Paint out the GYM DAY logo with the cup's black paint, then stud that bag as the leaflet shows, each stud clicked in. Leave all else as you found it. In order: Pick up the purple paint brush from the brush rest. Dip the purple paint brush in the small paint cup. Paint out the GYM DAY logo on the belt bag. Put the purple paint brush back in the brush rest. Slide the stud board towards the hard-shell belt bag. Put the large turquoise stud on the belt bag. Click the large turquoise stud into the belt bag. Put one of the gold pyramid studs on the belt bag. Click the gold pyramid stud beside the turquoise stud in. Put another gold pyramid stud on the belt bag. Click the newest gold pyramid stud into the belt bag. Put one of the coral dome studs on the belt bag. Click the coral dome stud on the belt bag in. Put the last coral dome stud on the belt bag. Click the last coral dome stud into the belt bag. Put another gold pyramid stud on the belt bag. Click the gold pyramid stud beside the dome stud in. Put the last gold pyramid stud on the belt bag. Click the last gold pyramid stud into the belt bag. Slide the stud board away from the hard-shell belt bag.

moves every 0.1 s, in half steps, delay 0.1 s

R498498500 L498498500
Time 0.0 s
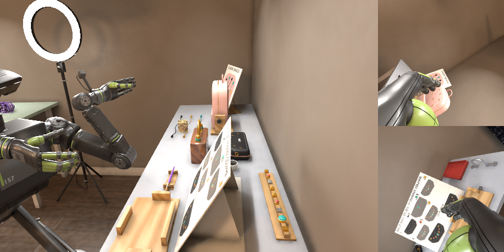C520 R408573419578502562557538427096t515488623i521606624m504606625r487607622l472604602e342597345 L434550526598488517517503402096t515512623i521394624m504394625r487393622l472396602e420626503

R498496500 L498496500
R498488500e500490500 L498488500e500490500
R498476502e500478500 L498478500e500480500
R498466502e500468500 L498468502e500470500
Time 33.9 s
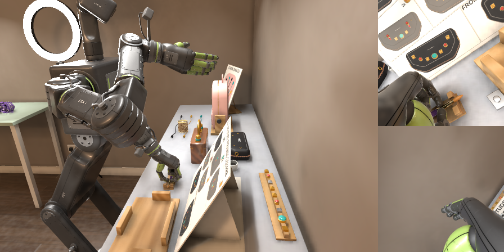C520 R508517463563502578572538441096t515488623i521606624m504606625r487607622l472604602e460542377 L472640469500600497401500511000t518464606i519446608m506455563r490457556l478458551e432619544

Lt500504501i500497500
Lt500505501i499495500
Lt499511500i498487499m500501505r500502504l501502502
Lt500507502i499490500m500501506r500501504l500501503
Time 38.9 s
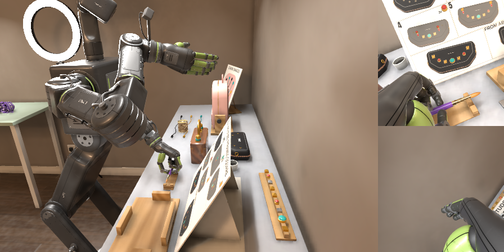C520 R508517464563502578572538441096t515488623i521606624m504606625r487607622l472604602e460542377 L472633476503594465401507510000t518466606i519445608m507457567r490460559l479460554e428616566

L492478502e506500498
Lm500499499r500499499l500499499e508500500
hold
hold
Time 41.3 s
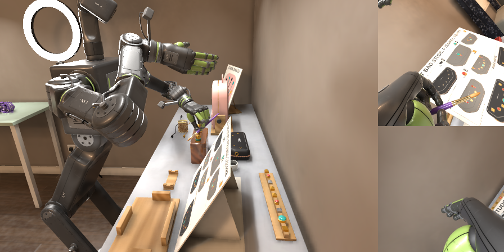C520 R508517464563502578572538441096t515488623i521606624m504606625r487607622l472604602e460542377 L506595489535586461468549581000t518465606i519445608m507455564r490457556l478458551e468573602

L534488520516532480500
L544488517516530480500
L546488515516530480500
L548488515516532478500
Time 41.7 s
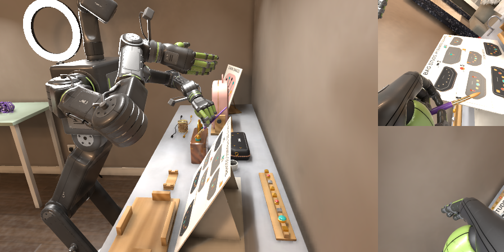C520 R508517464563502578571538441096t515488623i521606624m504606625r487607622l472604602e460542377 L514593493538585463492543590000t518465606i519445608m507455564r490457556l478458551e472562604

L548486515516532478500
L546488515516532480500
L544490513516532480500
L544492511514534478500
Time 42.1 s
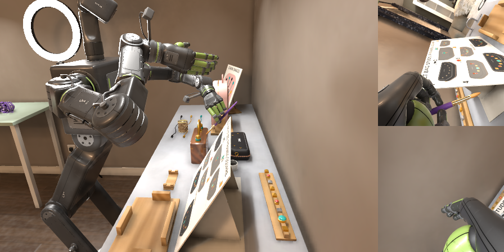C520 R508517464563502578571538441096t515488623i521606624m504606625r487607622l472604602e460542377 L527591497543582463523529593000t518465606i519445608m507455564r490457556l478458551e478555602

L542498507512534478500
L538508503512534480500
L532522498510536480500
L528538492506538482500
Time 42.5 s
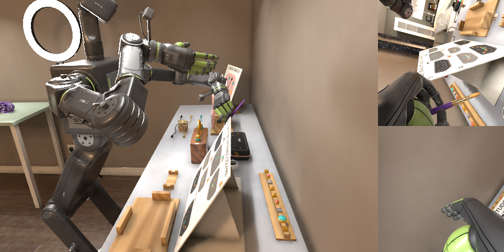C520 R508517464563502578571538441096t515488623i521606624m504606625r487607622l472604602e460542377 L536594498545579458551516585000t518465606i519445608m507455564r490457556l478458551e483559596

L522552484504538484500e529530456
L516562478502536484500e529532452
L512566474500536486500e525538448
L506564476498532490500e521538448
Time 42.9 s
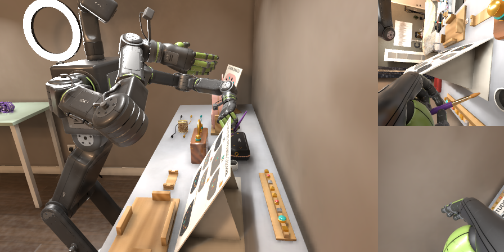C520 R508517464563502578571538441096t515488623i521606624m504606625r487607622l472604602e460542377 L540607493539574446574509567000t518465606i519445608m507455564r490457556l478458551e489566586

L506552478498526492500e517528454
L504540484500520494500
L502528488500514496500
L500516494500508496500
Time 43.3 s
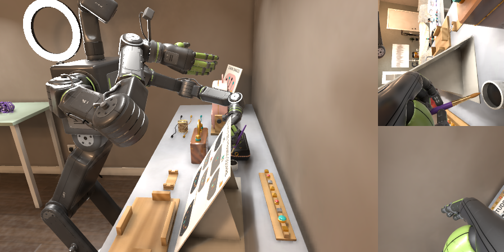C520 R508517464563502578571538441096t515488623i521606624m504606625r487607622l472604602e460542377 L541617489533572439584507554000t518465606i519445608m507455564r490457556l478458551e492571577

hold
hold
hold
L498510498
L496524496502502500500
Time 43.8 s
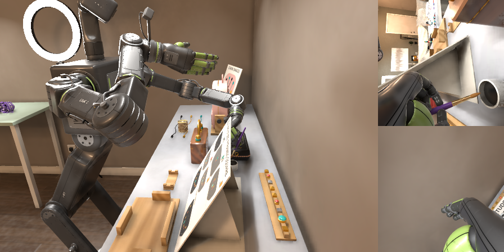C520 R508517464563502578572538441096t515488623i521606624m504606625r487607622l472604602e460541377 L541618489533572439585506552000t518465606i519445608m507455564r490457556l478458551e492572576

L496528496
L496524498
L496522500
L498522500
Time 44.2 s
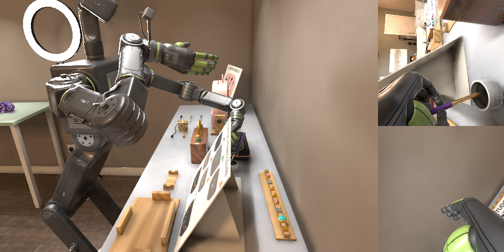C520 R508517464563502578572538441096t515488623i521606624m504606625r487607622l472604602e460542377 L541624488532572439586506552000t518465606i519445608m507455564r490457556l478458551e492575574

L498520500
L498516500
L500510500
L498502500
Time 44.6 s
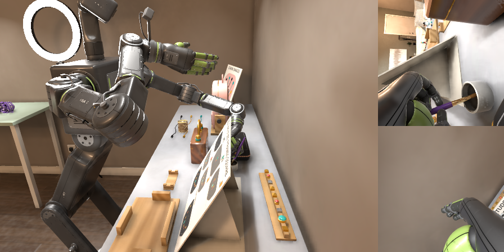C520 R508517464563502578572538441096t515488623i521606624m504606625r487607622l472604602e460542377 L541629488532572439586506552000t518465606i519445608m507455564r490457556l478458551e491577573

hold
L498494502
L498478500
L498460500e506480510
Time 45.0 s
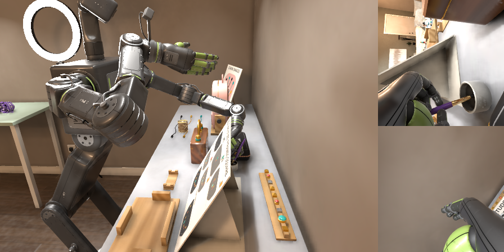C520 R508517464563502578572538441096t515488623i521606624m504606625r487607622l472604602e460542377 L541628488532572439585506552000t518465606i519445608m507455564r490457556l478458551e491576574

L498450500e508474512
L496446500
L496446500
L498446500
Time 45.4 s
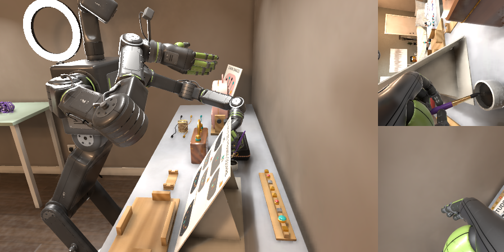C520 R508517464563502578572538441096t515488623i521606624m504606625r487607622l472604602e460542377 L541618488532572439585505552000t518465606i519445608m507455564r490457556l478458551e493571577

L500452504500498500500
L504460514500494498500
L512472534500486496500
L521484556502478494500
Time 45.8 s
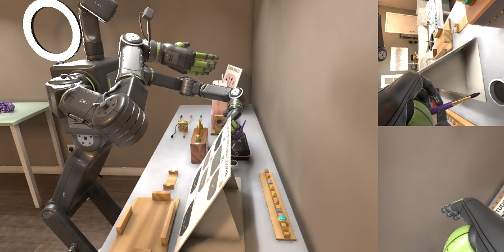C520 R508517464563502578572538441096t515488623i521606624m504606625r487607622l472604602e460542377 L541609490534572440584505554000t518465606i519445608m507455564r490457556l478458551e493568579

L527496574502470492500e467482556
L533500586502464490500
L537500592502460488500
L537502590502460488500
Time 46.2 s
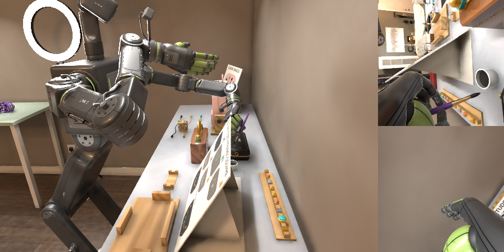C520 R508517464563502578572538441096t515488623i521606624m504606625r487607622l472604602e460542377 L550608508553570452568498573000t518465606i519445608m507455564r490457556l478458551e483564594

L537502588502460490500t501495498m500500499
L535502586504462490500
L531500578504466490500e472480530
L527500566502470492500
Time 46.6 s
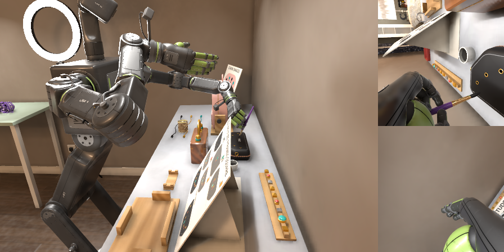C520 R508517464563502578572538441096t515488623i521606624m504606625r487607622l472604602e460542377 L559609527570566472544492590000t518465606i519445608m507455563r490457556l478458551e475561602

L521498548500478494500
L512500530502486496500
L504498514
L500496504500498498500
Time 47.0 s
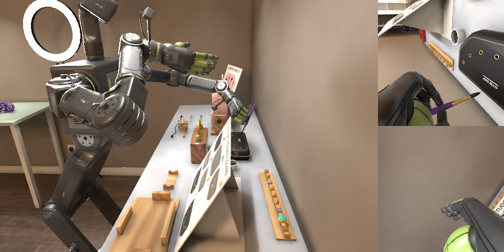C520 R508517464563502578572538441096t515488623i521606624m504606625r487607622l472604602e460542377 L564609537575563483530490595000t518465606i519445608m507455563r490457556l478458551e473560605

hold
hold
hold
hold
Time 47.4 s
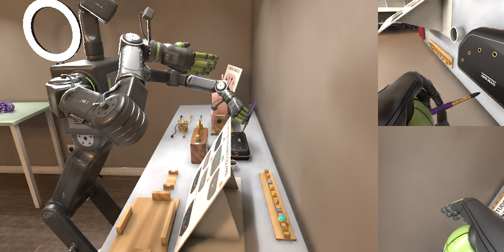C520 R508517464563502578571538441096t515488623i521606624m504606625r487607622l472604602e460542377 L564609538576563483529490595000t518465606i519445608m507455563r490457556l478458551e473560605

L496498496
L496498494
hold
hold
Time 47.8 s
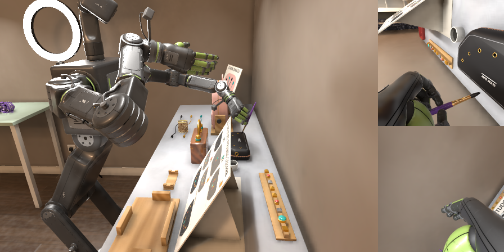C520 R508517464563502578572538441096t515488623i521606624m504606625r487607622l472604602e460542377 L564609537576563483530490595000t518465606i519445608m507455563r490457556l478458551e473560605

hold
hold
hold
hold
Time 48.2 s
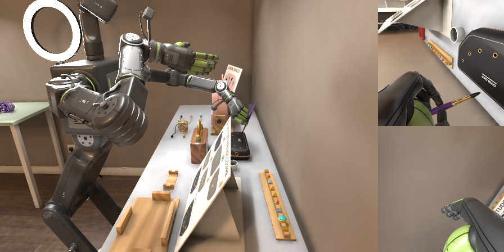C520 R508517464563502578572538441096t515488623i521606624m504606625r487607622l472604602e460542377 L564609537576563483530490595000t518465606i519445608m507455563r490457556l478458551e473560605

hold
hold
L490508506t501494498i502507496
L484520516502500500500t501493498
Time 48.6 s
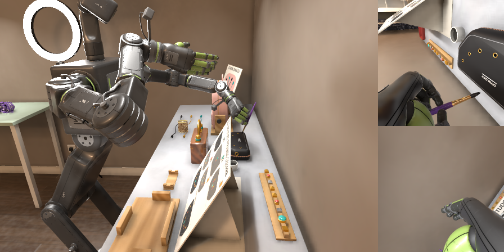C520 R508517464563502578572538441096t515488623i521606624m504606625r487607622l472604602e460542377 L563609537576563483530490595000t518465606i519445608m507455563r490457556l478458551e472560605

L484524518t501493497
L488522514
L498520506
L506514498500500502500
